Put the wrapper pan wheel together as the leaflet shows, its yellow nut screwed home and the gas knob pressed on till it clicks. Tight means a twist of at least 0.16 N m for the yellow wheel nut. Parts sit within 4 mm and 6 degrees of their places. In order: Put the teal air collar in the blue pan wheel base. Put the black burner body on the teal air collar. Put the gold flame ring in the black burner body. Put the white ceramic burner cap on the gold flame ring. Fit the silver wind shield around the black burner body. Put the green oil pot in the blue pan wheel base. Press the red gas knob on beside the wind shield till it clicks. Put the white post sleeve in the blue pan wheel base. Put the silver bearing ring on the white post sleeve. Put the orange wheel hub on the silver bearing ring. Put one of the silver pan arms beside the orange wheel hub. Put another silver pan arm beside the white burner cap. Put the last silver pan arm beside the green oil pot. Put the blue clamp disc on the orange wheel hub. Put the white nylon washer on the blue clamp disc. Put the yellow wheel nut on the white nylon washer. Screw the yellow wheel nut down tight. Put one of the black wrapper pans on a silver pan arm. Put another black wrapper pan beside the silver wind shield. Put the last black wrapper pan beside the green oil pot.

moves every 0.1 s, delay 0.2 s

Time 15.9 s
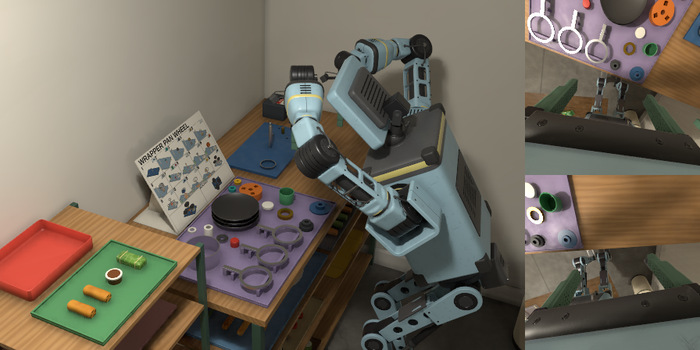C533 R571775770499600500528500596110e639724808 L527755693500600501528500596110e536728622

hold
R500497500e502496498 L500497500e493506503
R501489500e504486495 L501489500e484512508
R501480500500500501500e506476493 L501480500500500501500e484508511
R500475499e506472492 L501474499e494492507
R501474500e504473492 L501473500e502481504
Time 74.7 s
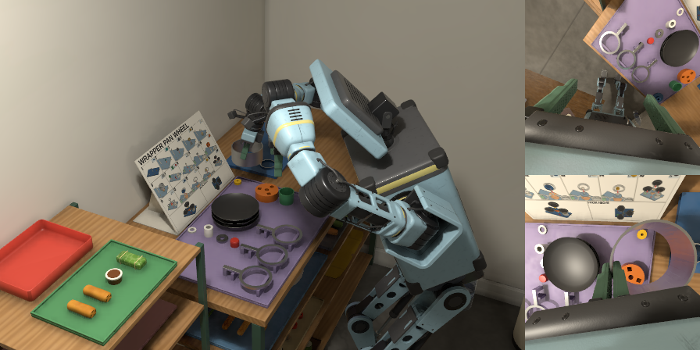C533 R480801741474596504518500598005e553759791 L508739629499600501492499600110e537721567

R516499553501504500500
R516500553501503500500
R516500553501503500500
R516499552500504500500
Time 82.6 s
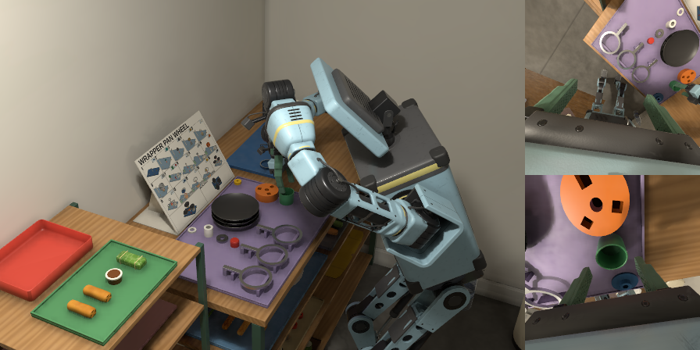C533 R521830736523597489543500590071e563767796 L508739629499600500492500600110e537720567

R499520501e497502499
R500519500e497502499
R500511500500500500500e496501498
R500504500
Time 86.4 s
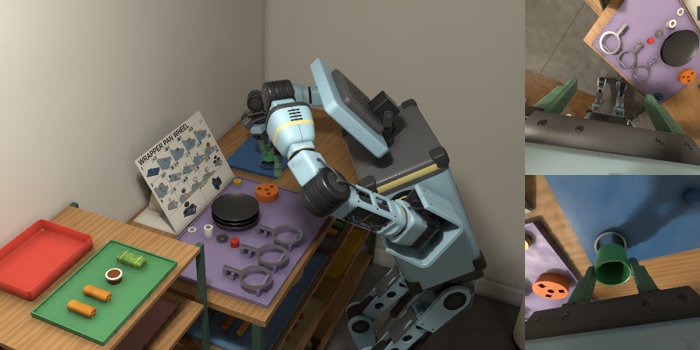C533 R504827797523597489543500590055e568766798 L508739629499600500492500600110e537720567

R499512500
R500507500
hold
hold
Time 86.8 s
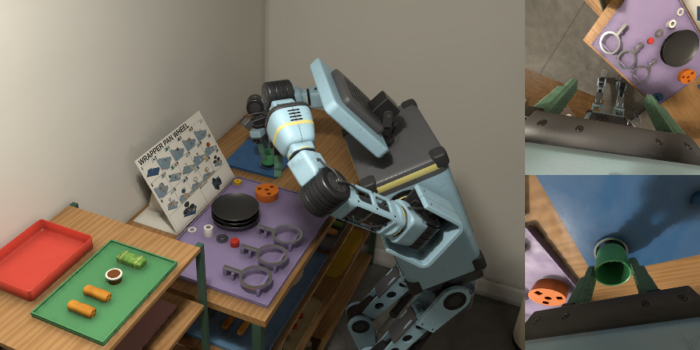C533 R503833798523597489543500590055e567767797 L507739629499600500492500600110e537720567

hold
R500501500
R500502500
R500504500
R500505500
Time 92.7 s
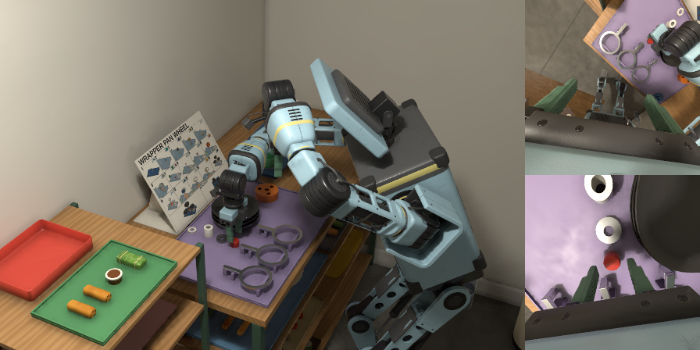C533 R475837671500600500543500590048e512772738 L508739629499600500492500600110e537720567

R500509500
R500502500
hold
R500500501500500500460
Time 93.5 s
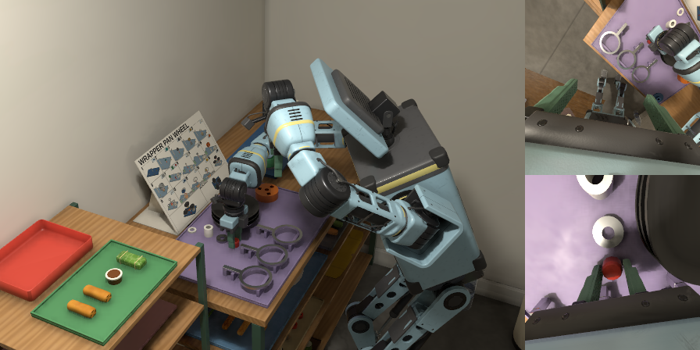C533 R475844671500600500543500590031e513775738 L508739629499600500492500600110e537720567

R500500500500500500490
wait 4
R500491500e499491500
R500479500
R500464501
R503458505
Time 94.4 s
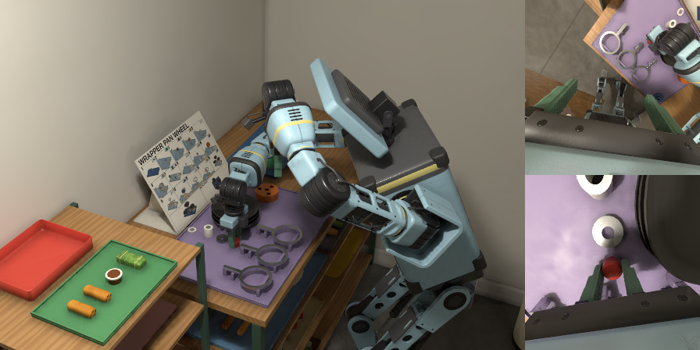C533 R475843671500600500543500590030e513774738 L507739629499600500492500600110e537720567

R507463521
R513476538
R516488547e519491546
R517495549e522494545
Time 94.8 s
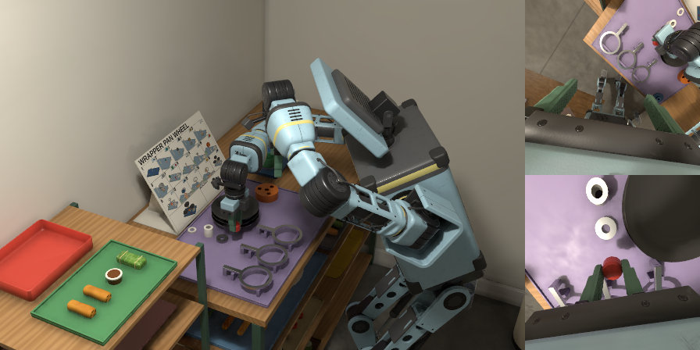C533 R477827675499600500543500590030e514766743 L508739628499600501492499600110e537720567

R518499550e526498545
R518500550e528499542
R517500550
R517501550
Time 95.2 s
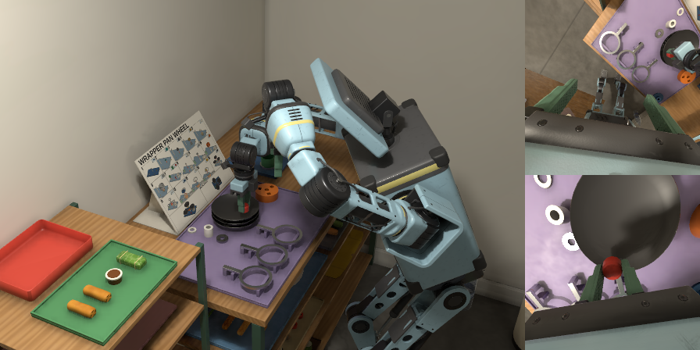C533 R484824696499600500543501590030e523764763 L508739629499600500492499600110e537720567

R517500550
R517500549
R517500549
R517501550
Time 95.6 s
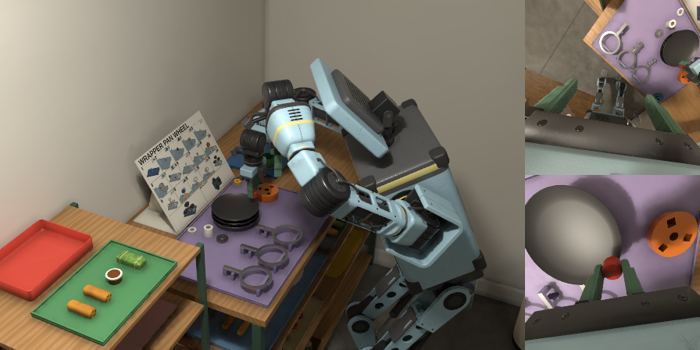C533 R491824718500600500543500590030e538765780 L508739629499600501492499600110e537720567

R517501550
R518500550
R517500549
R517500550
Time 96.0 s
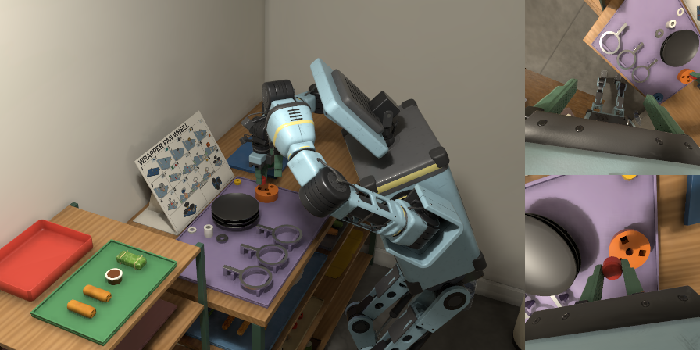C533 R498824740500600500543500590030e555765793 L508739629499600501492499600110e537720567

R517500550
R517501550500500500500
R517501550
R517500550
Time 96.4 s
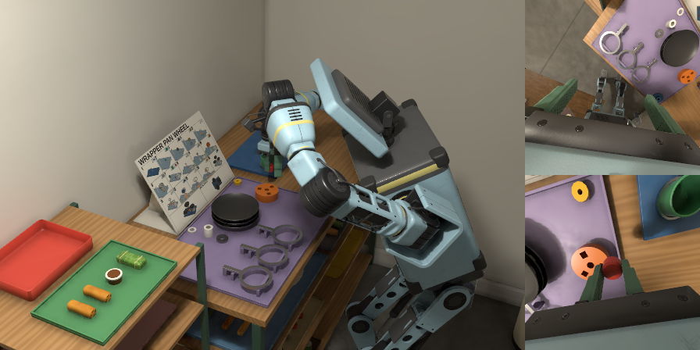C533 R505824762500600500543500590030e574765799 L508739629499600501492499600110e537720567

R517500549e530501503
R516501550e526503501 Le499502501
R516501550e523502501
R517500550e520501500
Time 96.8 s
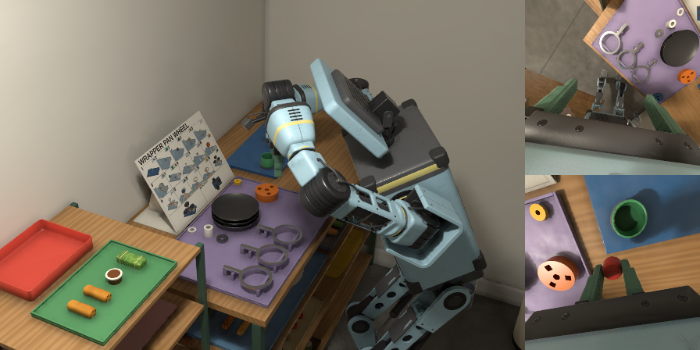C533 R512824782500600500543500590030e588765802 L508739629499600501492499600110e537721567

R518501549
R517500549
R516500550
R516501550
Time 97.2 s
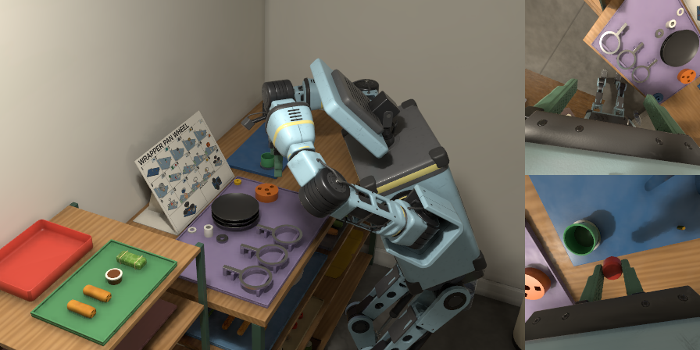C533 R520824806500600500543500590030e597766802 L508739629499600500492499600110e536721567

R517501549
R515502545e498503501
R511505534
R506507521
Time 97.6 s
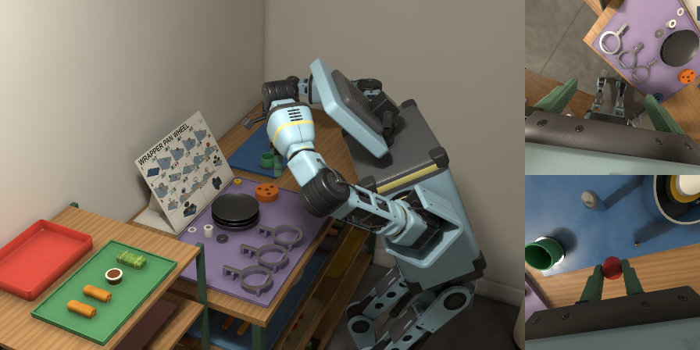C533 R527825828500600499543500590030e599765801 L508739629499600500492499600110e536721567

R503506510
hold
R500500500
hold
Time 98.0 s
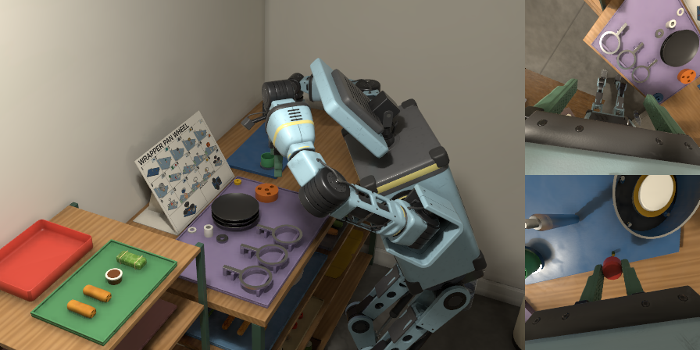C533 R531827839500600500543500590030e598766802 L508739629499600500492500600110e536721567

R500501500
R501509500
R502518500
R501522500500500501500
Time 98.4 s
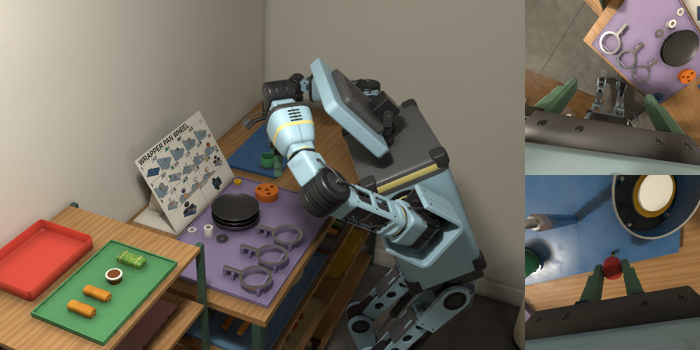C533 R531827839500600500543500590030e598766802 L508739629499600500492500600110e536721567

R500520500
R500512500
hold
R500500500
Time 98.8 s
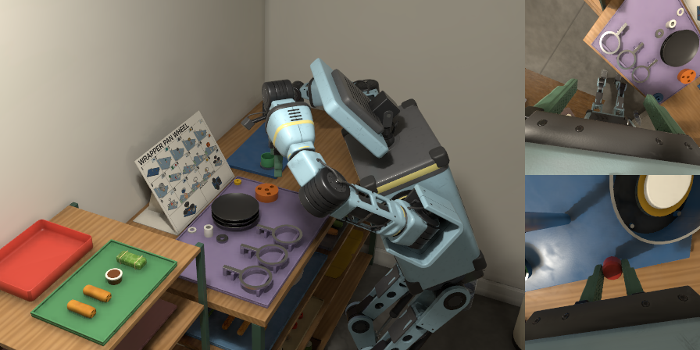C533 R531836839500600500543500590030e598766802 L508739629499600500492500600110e536721567

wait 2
R500502500
R500504500
R500505500
R500506500
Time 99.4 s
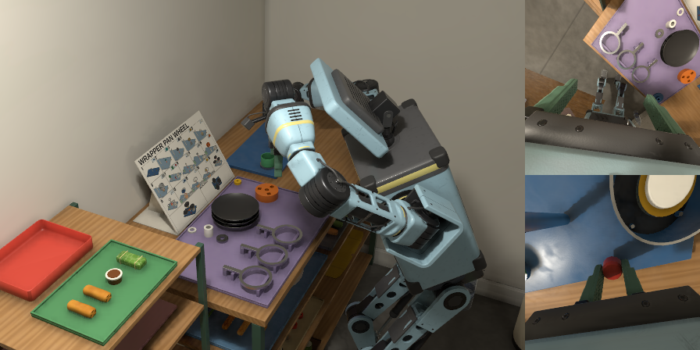C533 R531837839500600500543500590030e597766802 L508739629499600500492500600110e536721567

R500506500
R500506500
R501505500
R501505500
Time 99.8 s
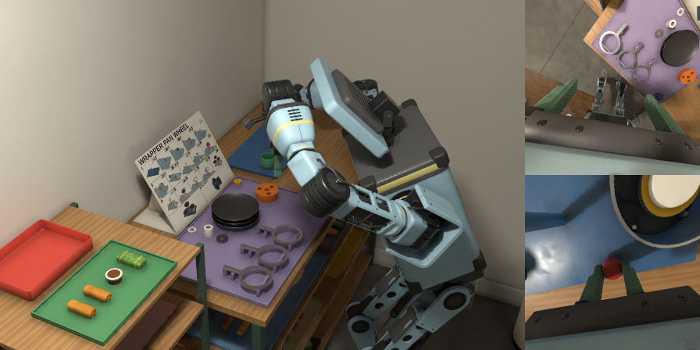C533 R531839839500600500543500590030e597766802 L508739629499600500492500600110e536721567

R500505500
R500506500
R500506500
R500506500
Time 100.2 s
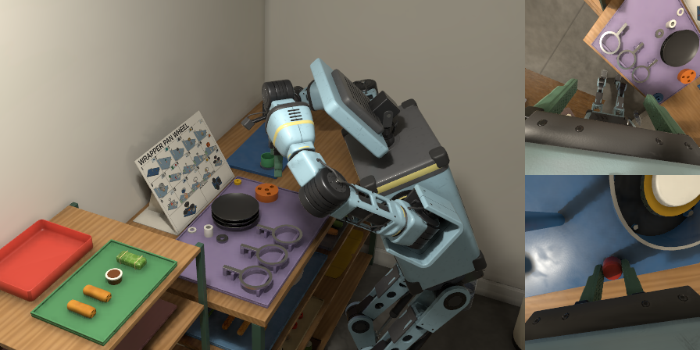C533 R531841839499600500543500590030e596766802 L508739629499600500492500600110e536721567

R500509501
R500511501
R500501501
hold
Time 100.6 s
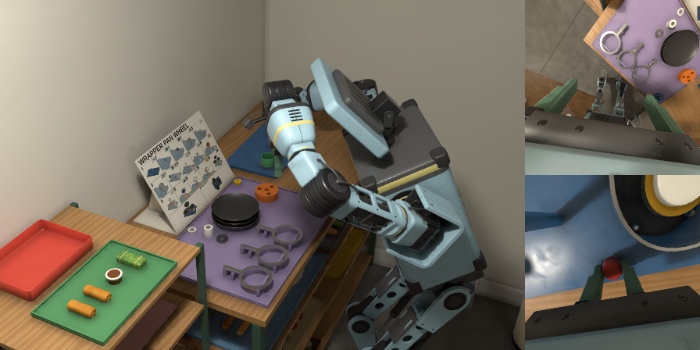C533 R531842839499600500543500590030e596766802 L508739628499600501492499600110e536721567

hold
hold
hold
hold
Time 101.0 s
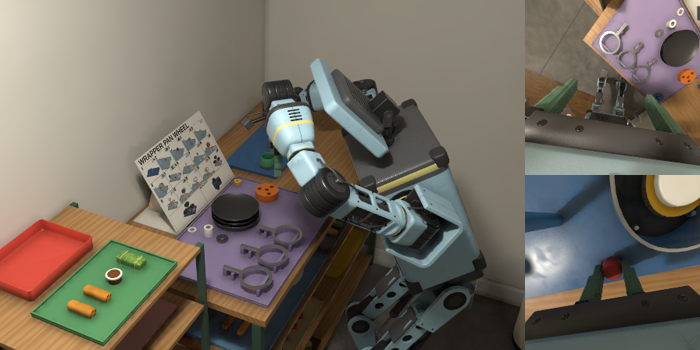C533 R531842839500600500543500590030e596766802 L508739629499600500492500600110e536721567

hold
R500499501
R500498501
R500497501
R500496501
R500500500
hold
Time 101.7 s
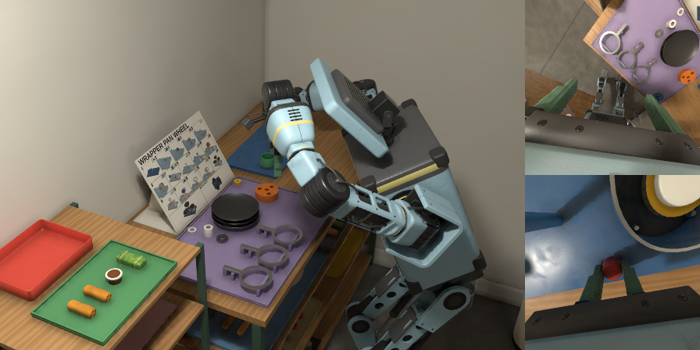C533 R531842839500600500543500590030e596766802 L507739629499600500492500600110e536721567

hold
hold
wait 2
R501500501500500500512
hold
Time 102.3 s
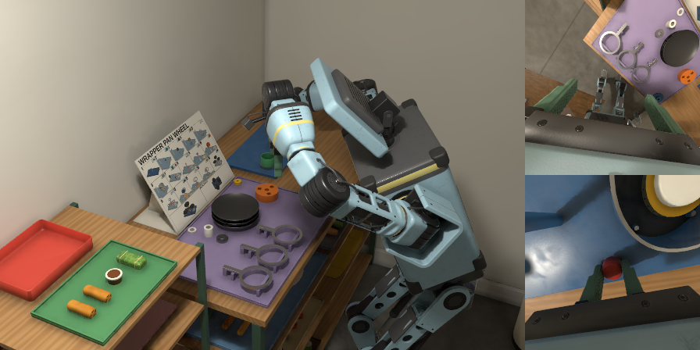C533 R531842839500600500543500590030e596766802 L508739629499600500492500600110e536721567

hold
hold
R500498500
R500490499
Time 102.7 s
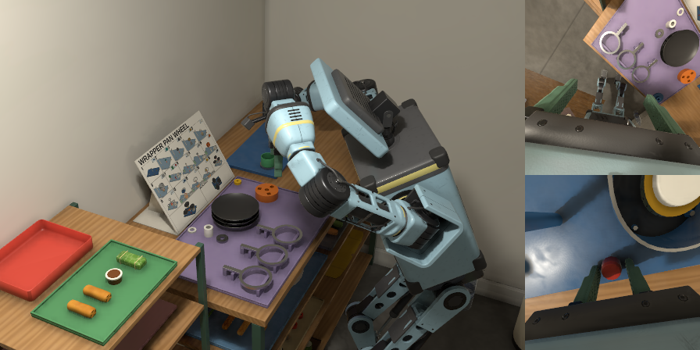C533 R531842839500600500543500590042e596766802 L508739629499600500492500600110e536721567

R498481496500499499500
R491477483501493498500
R484476470502487497500
R480478461502484496500
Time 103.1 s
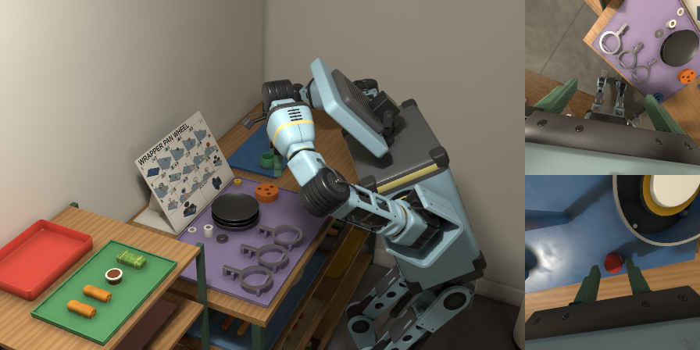C533 R531837837501600500541499591042e597766802 L508739629499600500492500600110e536721567

R478482457503483496500
R478487456503482496500
R478490455502482495500
R477493455502482495500
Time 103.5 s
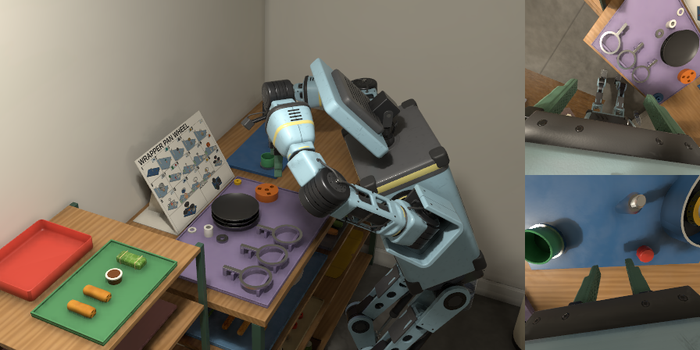C533 R522828820505600506518493598042e595765802 L508739629499600500492500600110e536721567

R476495454503482496503
R476497454503482496500
R476498454502482495500
R476499454502482495500
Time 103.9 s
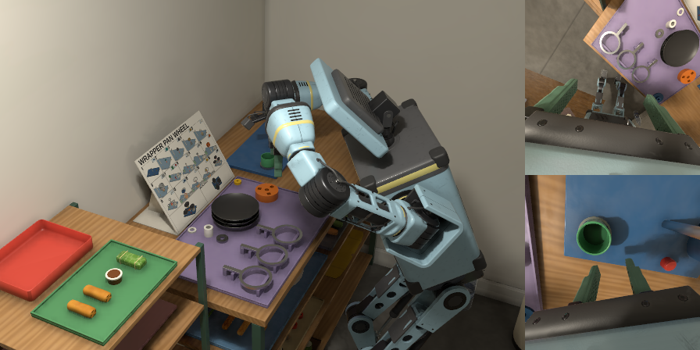C533 R513825803509599511494489599043e585765801 L508739629499600500492500600110e536721567

R475500454503483496500e460501491
R475500454503483496500e457500487
R475499454503482496500e456498484
R476500454503482495500e458500482
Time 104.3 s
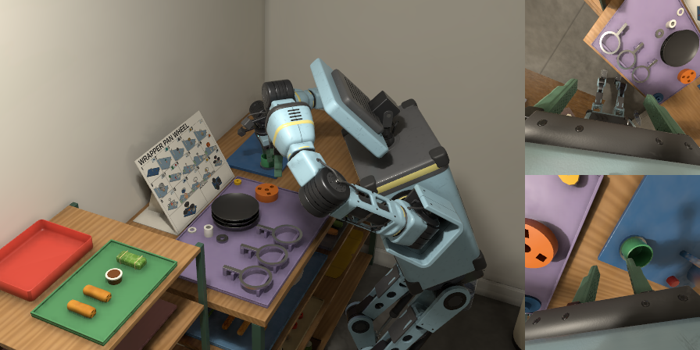C533 R501825780512597519464486592045e569766798 L508739629499600500492500600110e536721567

R475499455503482496503e457501478
R475500454502482496500e457501474
R475500454502482496500e457500470
R475500454503483496500e460500468
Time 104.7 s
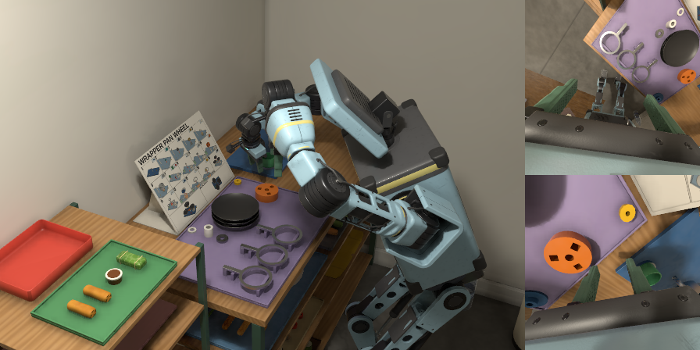C533 R491824759512595527439485578048e550766790 L508739629499600500492500600110e536721567

R475500454503483496500e461500464
R475499454503482496500e464499462
R475500454503482496500e466499459
R474500454502482496500
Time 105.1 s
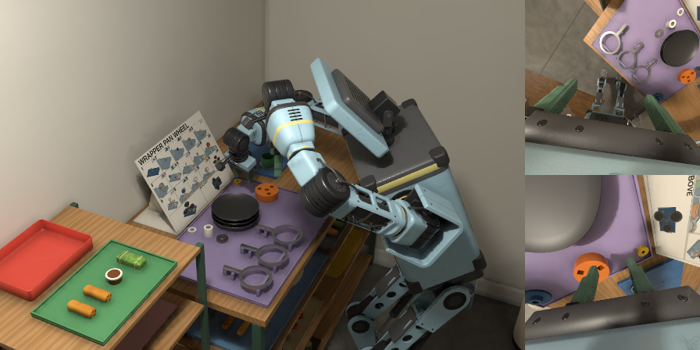C533 R481824742511594533422487561048e533766776 L508739629499600500492500600110e536721567

R474500454502482496500
R474501454503482496500
R474501454503483496500
R475501453503483496500
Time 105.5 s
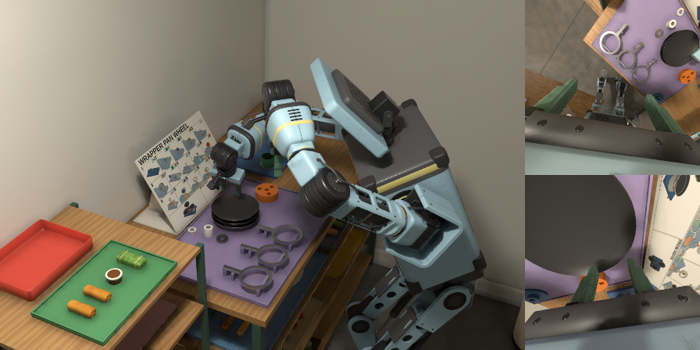C533 R469824718506591540406492534048e519766756 L508739629499600500492500600110e536721567

R474502454503482497500e486499445
R475505455502482497500e490500444
R476506458502484497500
R483510469502488498500
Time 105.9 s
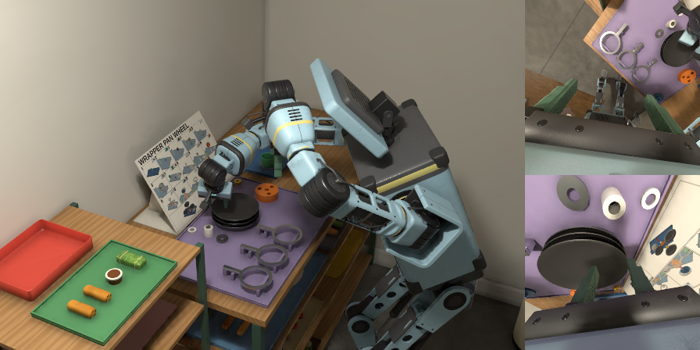C533 R458825698501589546400497508048e511766732 L507739629499600500492500600110e536721567

R489512482501493499500
R495509494500497500500
hold
hold
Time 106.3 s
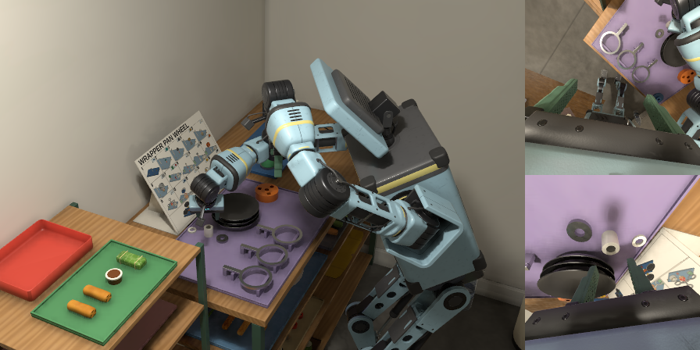C533 R452829686497588547400501493048e510769713 L508739629499600500492500600110e536721567

hold
R499507499
R499515499
R500521500
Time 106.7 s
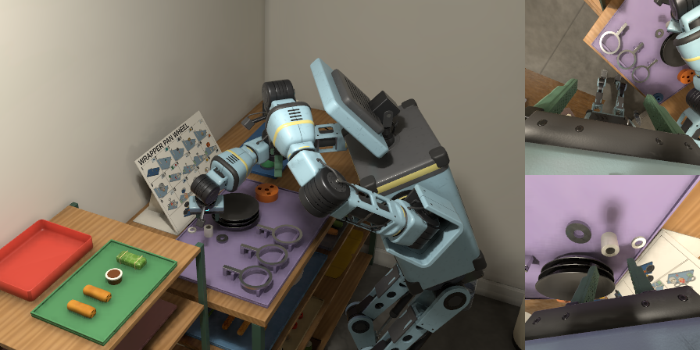C533 R452830686496588547400500492048e510769713 L508739629499600500492500600110e536721567

R500523500
R500521500
R500517500
R500509500
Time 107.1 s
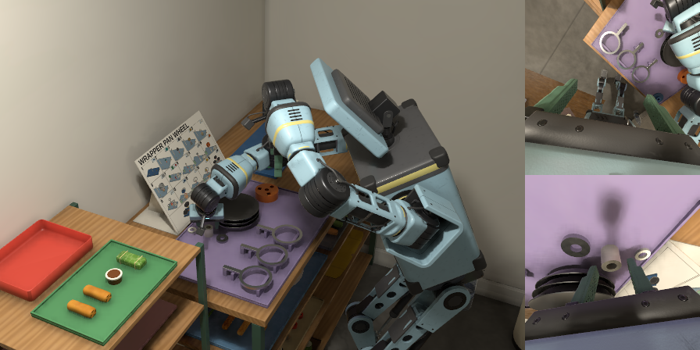C533 R452839686497588547400500493048e511774710 L508739629499600500492500600110e536721567

hold
hold
R500500500500500500460
R500500500500500500460
R500500500500500500460
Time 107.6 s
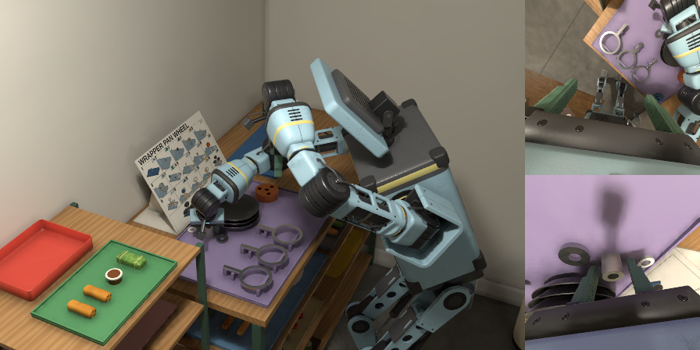C533 R452842686496588547400500492048e511777710 L508739629499600500492500600110e536721567

R500500500500500500469
hold
hold
R500490500
R500479500
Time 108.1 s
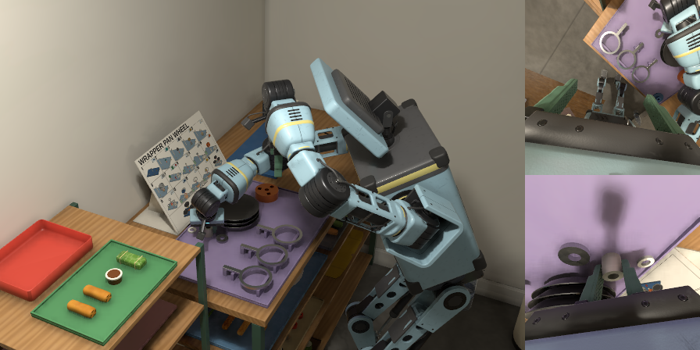C533 R452842686496588547400500492030e511777710 L508739629499600500492500600110e536721567

R500465500e497478507
R501455502500501500500e497473509
R504453511500502500500e498473519
R509458522500503499500e500476531
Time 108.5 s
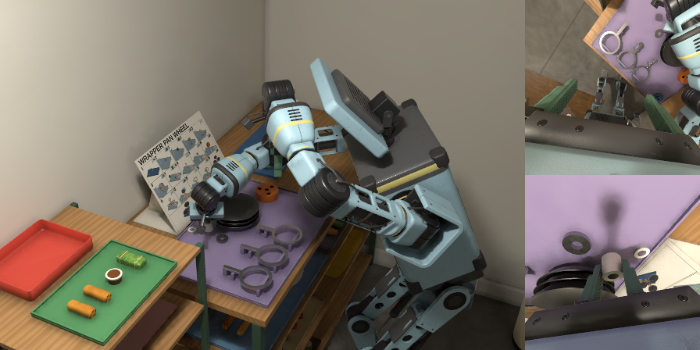C533 R452834686496588547400500492030e510772712 L507739629499600500492500600110e536721567

R513470535500504499500e503481543
R517481544500505500500e505480548
R519488549500506500500e510477550
R520494550500506499500e513480547
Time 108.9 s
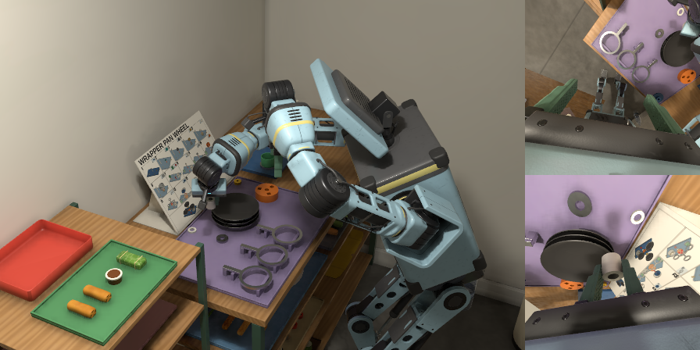C533 R455816695498588547400500496030e510761725 L508739629499600501492499600110e536721567

R519497550500505499500e516488546
R519497550500505499500
R519497550500505499500
R519497550500505500500
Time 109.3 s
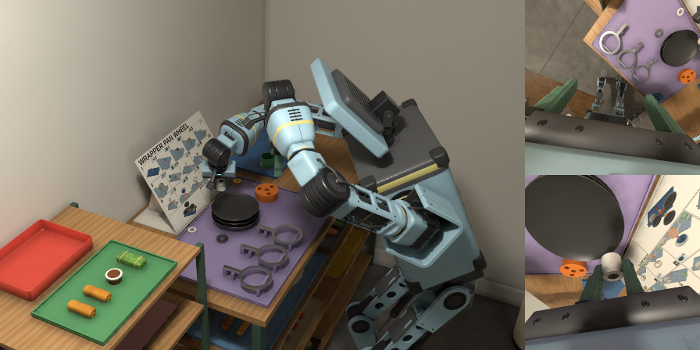C533 R463812716501588547400499504030e515753746 L508739629499600501492499600110e536721567

R519497550500505500500
R519497550500505500500e525499536
R519497549500505500500e527496533
R519497548500505499500
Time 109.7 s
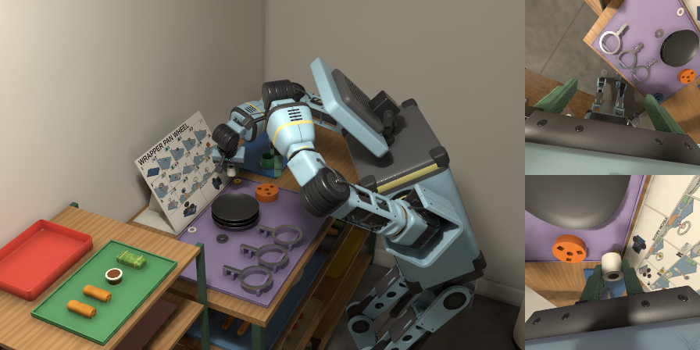C533 R470811736504588547401500510030e525753765 L507739629499600500492499600110e536721567

R518496549500505499500
R519498550501505500500
R518497549501505500500
R518497549500505500500
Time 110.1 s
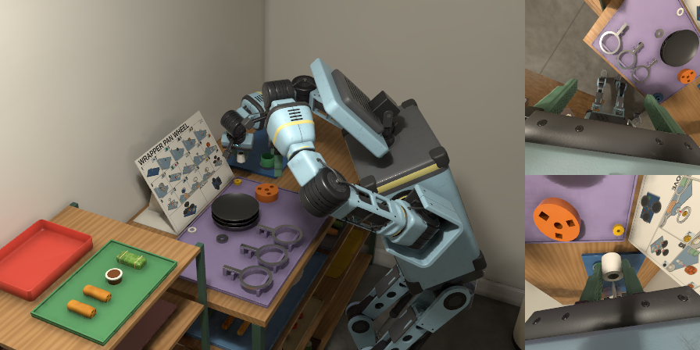C533 R478810757509588546402500518030e537753779 L508739629499600501492499600110e536721567

R519497549500505500500
R519497550500505500500
R518497549500505500500e528504516
R518497549500505500500e526504514
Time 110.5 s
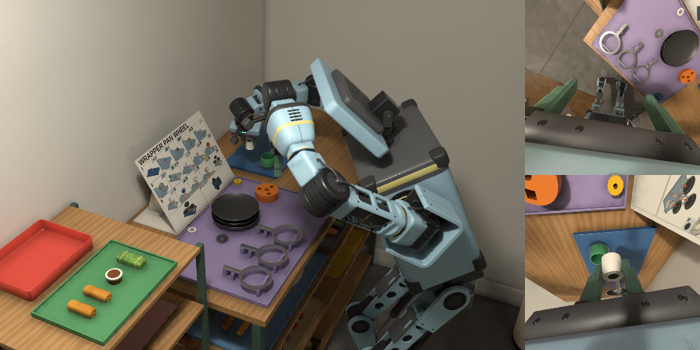C533 R486809779512588545403500525030e551756790 L508739629499600500492499600110e536721567

R518497549501504500500e524505512
R519497549501504500500e522506509
R519497549500505500500e520506507
R518497549500505500500e517505506
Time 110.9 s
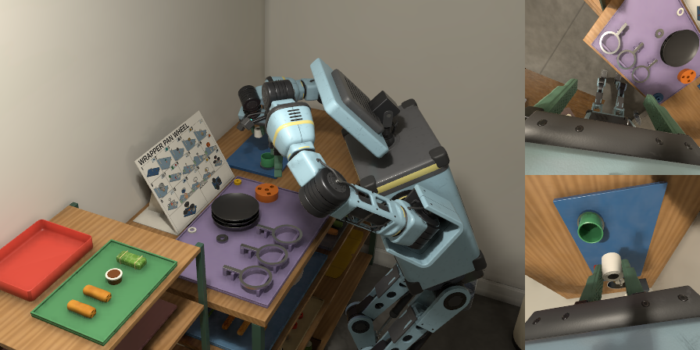C533 R494807801515588544405500532030e562758795 L508739629499600500492499600110e536721567

R517497548501505500500e514504504
R516499545501504500500
R513503534501503500500
R508506520
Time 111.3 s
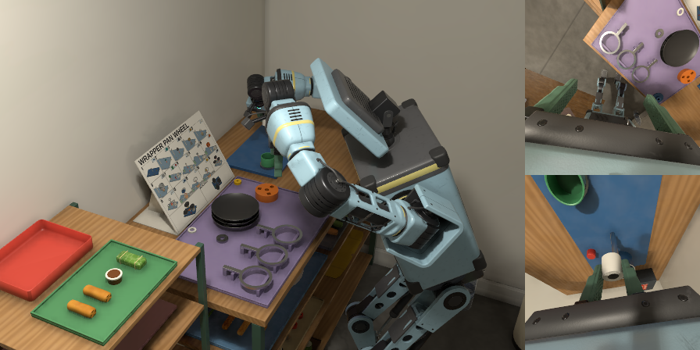C533 R503806826519588543408500540030e569760798 L508739629499600500492499600110e536721567

R503505509501501500500
hold
hold
R500500500
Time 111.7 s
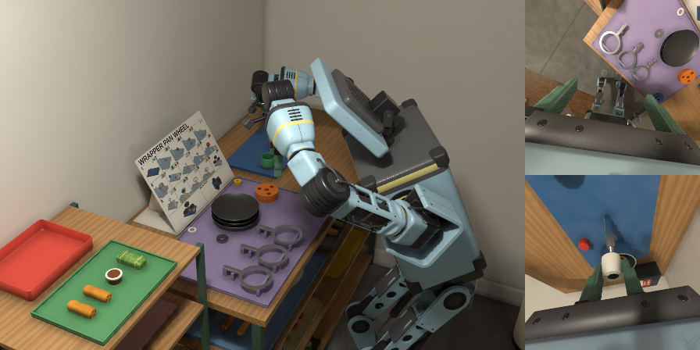C533 R507808836521588543410500543030e572762799 L508739629499600500492500600110e536721567

hold
R500505500
R499510500
R499512500
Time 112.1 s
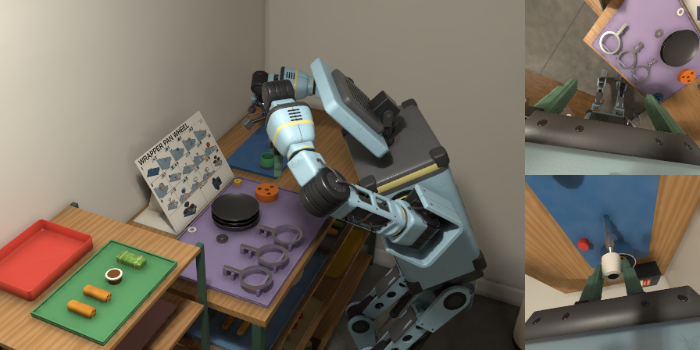C533 R507808836521588543410500543030e571761799 L508739629499600500492500600110e536721567

R500511500
R500511500
R500512500
R500513499
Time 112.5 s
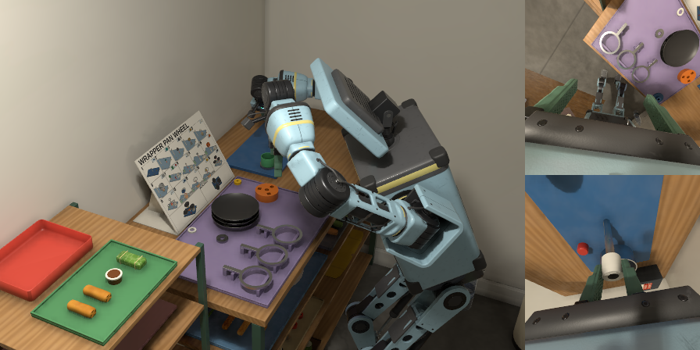C533 R506813836521588543410500543030e571762799 L508739629499600500492500600110e536721567

R500516499
R500524500
R500531500
R500533500
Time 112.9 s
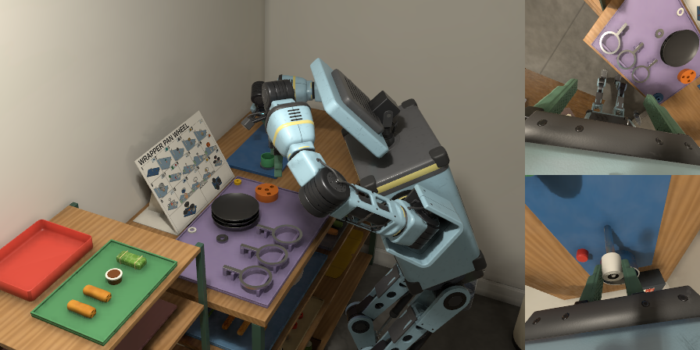C533 R506818836521588543410500543030e571763799 L508739629499600500492500600110e536721567

R500533500
R500529500
R500523500
R500516500
